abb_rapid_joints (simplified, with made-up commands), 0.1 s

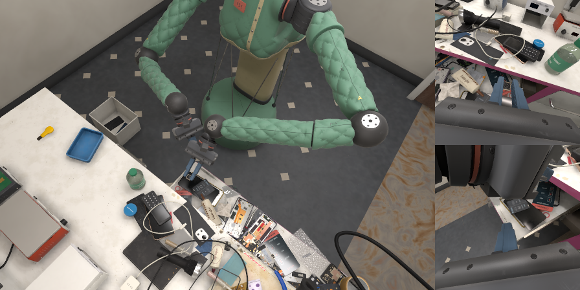R joints 42 17 -53 108 -128 65 -6, 717 189 108, 26 73 -63, 94 -33 0, 0. L joints 92 52 -110 118 -157 66 95, 830 246 146, 82 9 -57, 11 -99 0, 17. Torso joints 539. Camera 1162 534 1174, -43 -24 -87, -61 79 8
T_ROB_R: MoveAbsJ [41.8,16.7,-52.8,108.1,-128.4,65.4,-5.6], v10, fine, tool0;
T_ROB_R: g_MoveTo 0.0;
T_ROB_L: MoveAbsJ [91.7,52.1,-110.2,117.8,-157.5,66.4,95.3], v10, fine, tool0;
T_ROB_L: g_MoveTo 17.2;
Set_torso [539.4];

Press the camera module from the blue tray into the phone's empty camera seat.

T_ROB_R: MoveAbsJ [44.0,12.2,-54.6,102.7,-127.1,64.7,-8.3], v300, fine, tool0;
T_ROB_L: MoveAbsJ [92.1,57.5,-112.0,117.9,-159.0,59.9,92.7], v400, fine, tool0;
T_ROB_L: g_MoveTo 12.6;
